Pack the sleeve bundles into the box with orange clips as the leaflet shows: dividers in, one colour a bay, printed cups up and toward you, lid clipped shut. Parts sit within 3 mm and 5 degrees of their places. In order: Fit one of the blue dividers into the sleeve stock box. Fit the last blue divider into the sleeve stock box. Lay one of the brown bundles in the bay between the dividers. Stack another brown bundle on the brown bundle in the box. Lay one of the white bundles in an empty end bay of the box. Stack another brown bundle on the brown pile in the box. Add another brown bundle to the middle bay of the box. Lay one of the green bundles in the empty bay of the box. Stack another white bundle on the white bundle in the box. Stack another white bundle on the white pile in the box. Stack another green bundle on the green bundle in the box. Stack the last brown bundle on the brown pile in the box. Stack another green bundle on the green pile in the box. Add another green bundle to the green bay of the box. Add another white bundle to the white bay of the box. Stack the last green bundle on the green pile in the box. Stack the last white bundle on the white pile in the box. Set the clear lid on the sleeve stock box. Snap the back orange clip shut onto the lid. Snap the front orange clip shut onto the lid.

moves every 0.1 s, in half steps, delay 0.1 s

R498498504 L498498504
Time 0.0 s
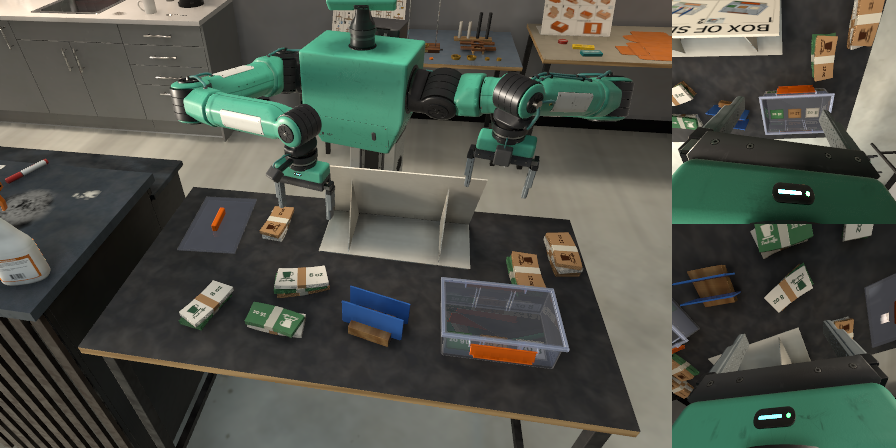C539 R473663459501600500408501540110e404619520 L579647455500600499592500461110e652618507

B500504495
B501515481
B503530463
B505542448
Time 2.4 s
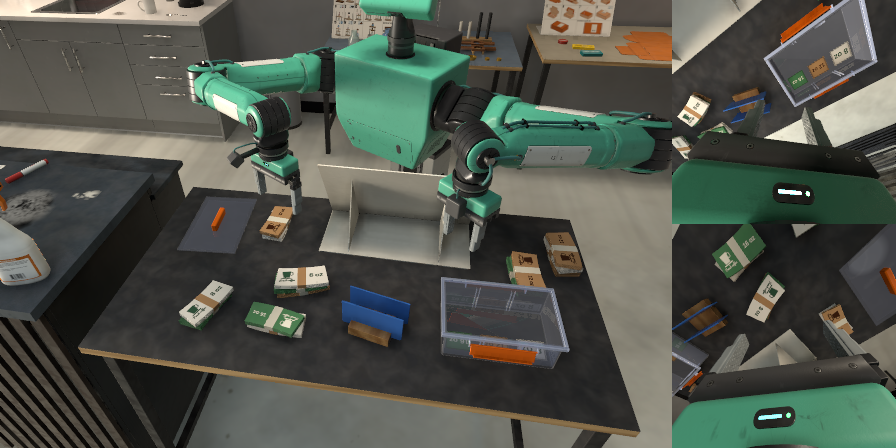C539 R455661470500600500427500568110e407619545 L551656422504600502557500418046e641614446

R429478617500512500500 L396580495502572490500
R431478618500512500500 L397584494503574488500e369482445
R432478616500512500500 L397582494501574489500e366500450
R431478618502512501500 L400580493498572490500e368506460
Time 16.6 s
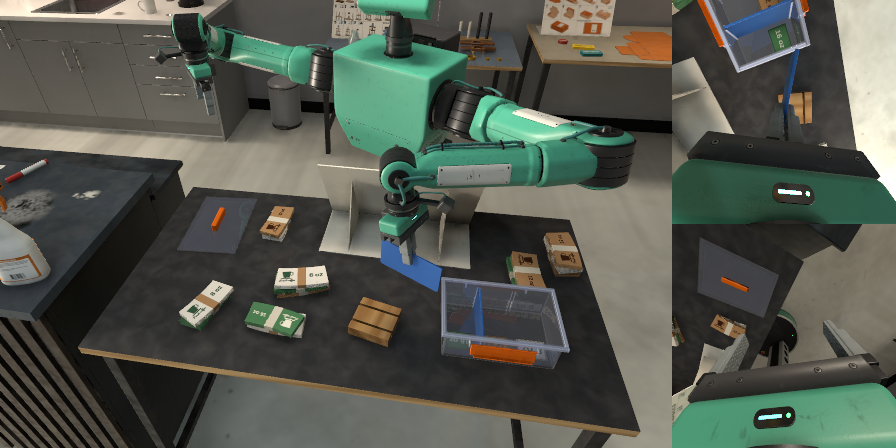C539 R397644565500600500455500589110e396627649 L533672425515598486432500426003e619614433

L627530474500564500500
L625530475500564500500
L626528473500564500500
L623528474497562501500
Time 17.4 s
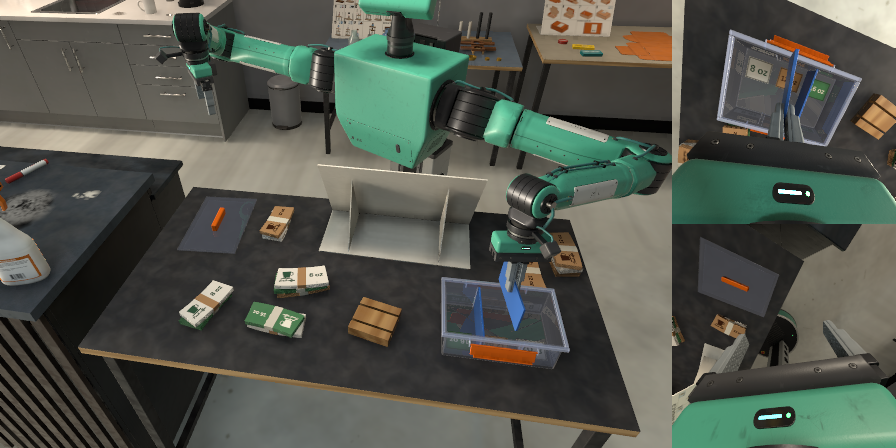C539 R397644564500600500455500589110e396628649 L587684414498598479400499507003e666647472

hold
hold
hold
hold
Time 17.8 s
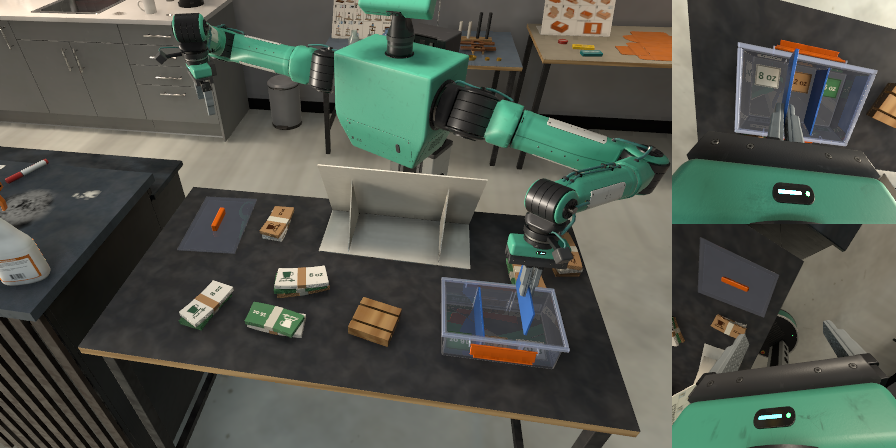C539 R397644564500600500455500589110e396628648 L592685413496598479401500517003e668650477

hold
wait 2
L498498504
hold
L501498503
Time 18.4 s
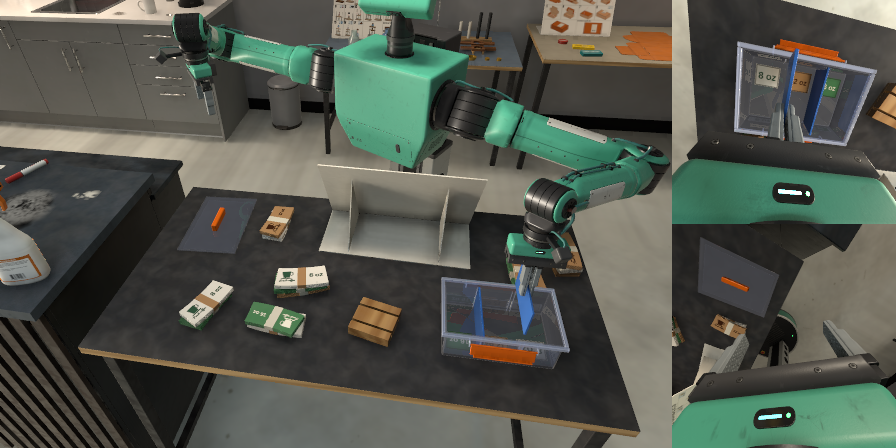C539 R397644564500600500455500589110e396628648 L591685413496598479401500517003e668650477

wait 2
L504506502
L505516503
L505520503
L504520502
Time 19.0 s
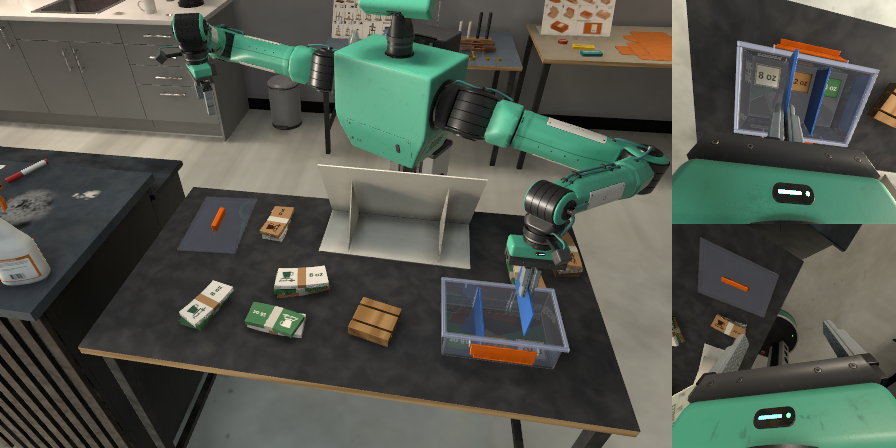C539 R397644564500600500455500589110e396628648 L592687413496598479401500517003e669650477

L501520503
L499520502
L499520502
L502526501e498502499
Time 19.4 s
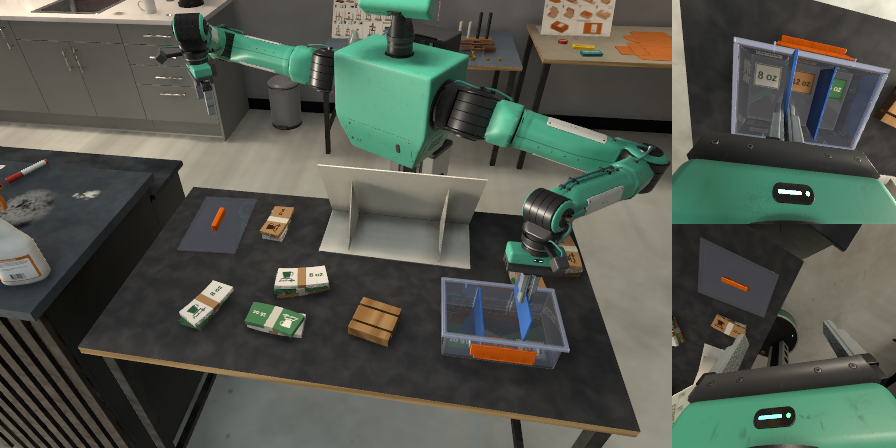C539 R397644564500600500455500589110e396628649 L592691413496598479401500517003e669650478

L501542503e501504503
L501554503e501502503
L501556503e500498500
L501548503e497496496
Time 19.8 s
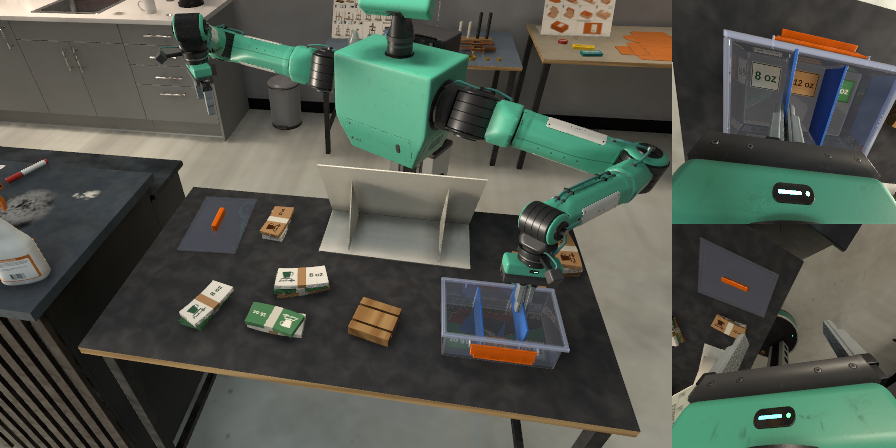C539 R397644564500600500455500589110e396628648 L592699413496598479401500517003e670650479

L501534503e499494497
L501522503e497498496
hold
L501500503
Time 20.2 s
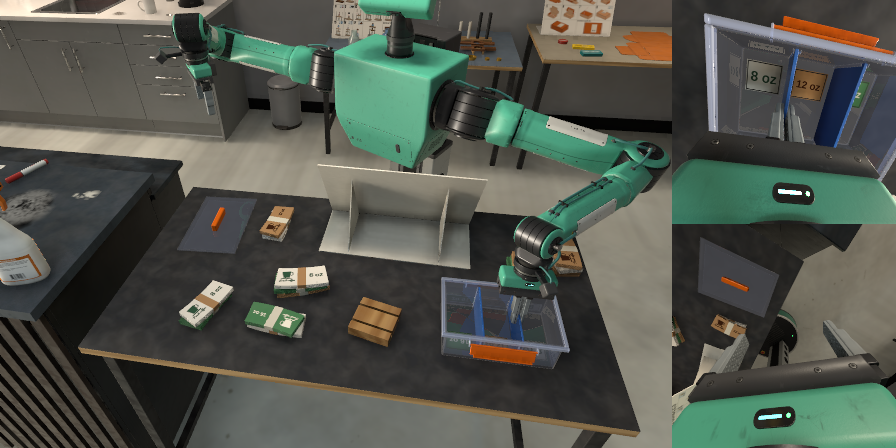C539 R397644564500600500455500589110e396627648 L592709413496598479401500517003e670649479

L501500503
hold
L502500501501500498540
L502500501501500498540
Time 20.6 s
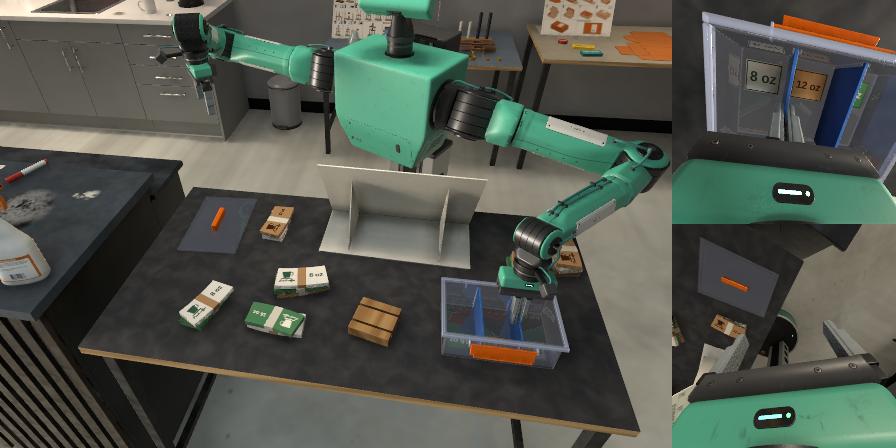C539 R397644564500600500455500589110e396627648 L592709413496598479401500517003e670650479

L502500501500500500540
L501498503500500500540
L501496503500500500540
L499496502500500500522
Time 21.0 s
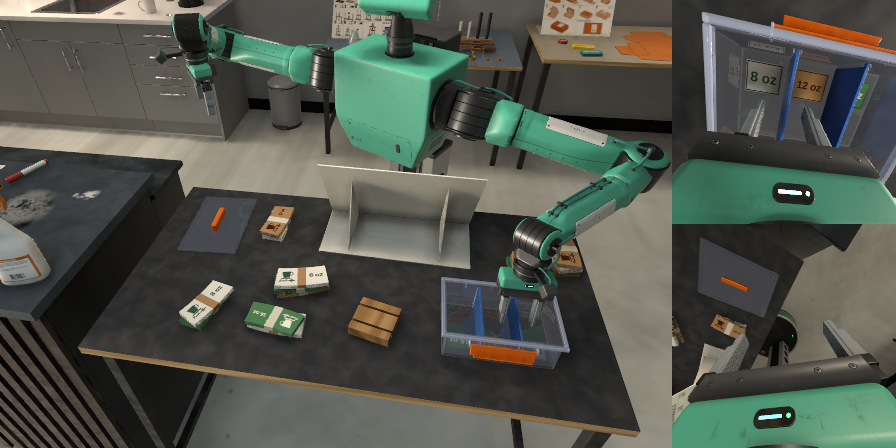C539 R397644564500600500455500589110e396628648 L592709413497598479401500517054e670649479

hold
hold
L502496501
L502476501
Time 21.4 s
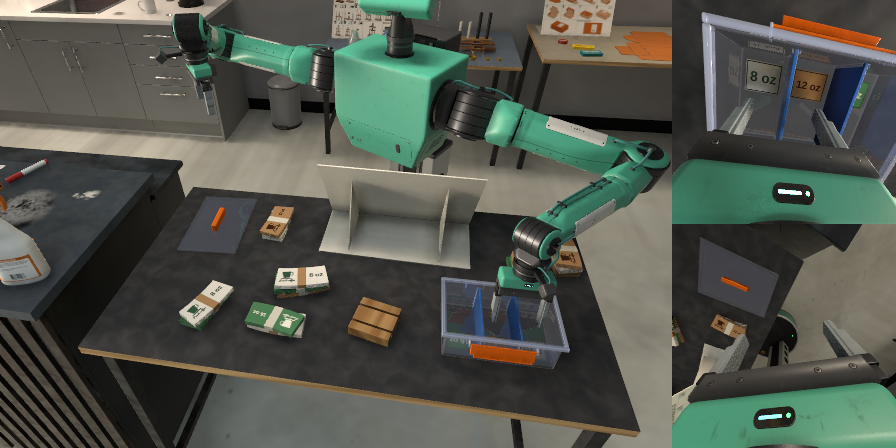C539 R397644564500600500455500589110e396627648 L592709413497598479401501517087e669649479

L503452504502500501500
L511424519507500499500e503512508
L526412539514498498500
L548438571529498496500
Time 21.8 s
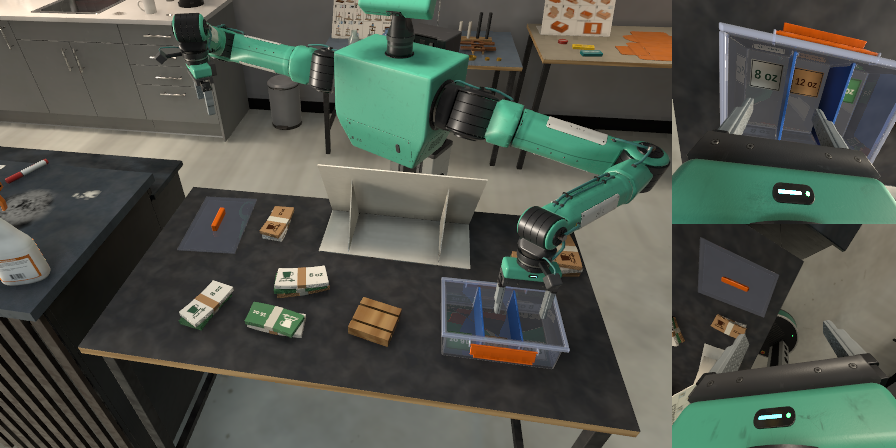C539 R397644564500600500455500589110e396627648 L593700414497598481401500517087e670650480

L570478601544496492500
L574510610546496491500e526484557
L568526600543496494500e528458557
L546534570531498495500e522452539
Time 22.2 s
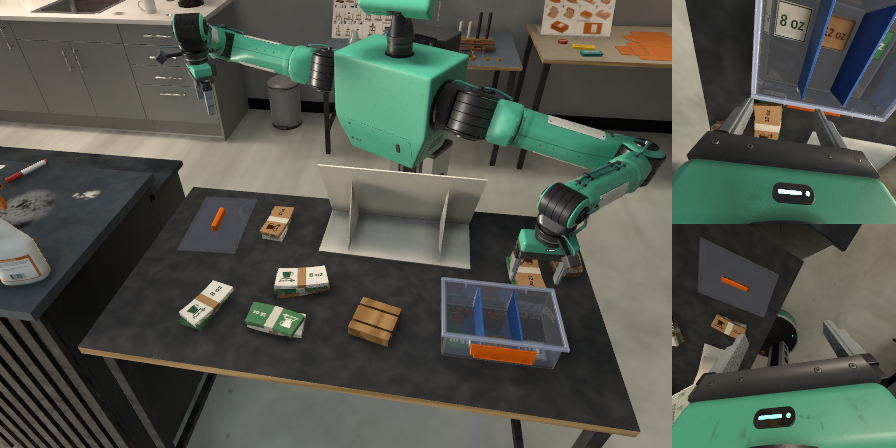C539 R397644564500600500455500589110e396628649 L604692430500600504401500514087e674651490

L526534539517498497500
L511520514
L505506504
hold
